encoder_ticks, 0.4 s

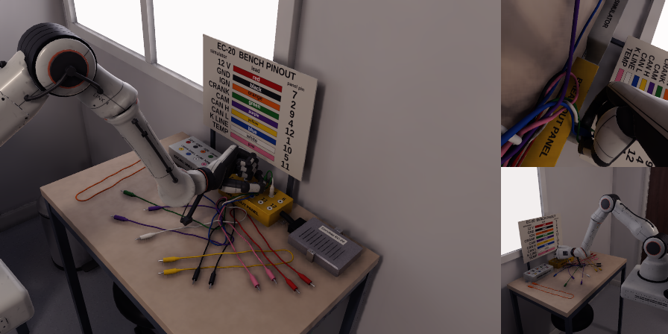R joints 9 50 105 13 -63 -62, 826 -149 72, 69 -67 -26, 70 72 1, 0, tips 19 54 155, 26 78 158, 9 64 89, -15 61 79, -32 60 72. Torso joints 582. Base. Camera 54 -709 778, 64 52 -57, 66 -75 6
2149,2616,3245,2201,1337,1341,0,19,54,155,26,78,158,9,64,89,-15,61,79,-32,60,72,582,0,0,2048

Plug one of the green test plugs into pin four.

2150,2616,3250,2203,1332,1342,0,28,82,139,32,51,139,9,64,89,-14,61,79,-32,59,71,581,0,0,2048
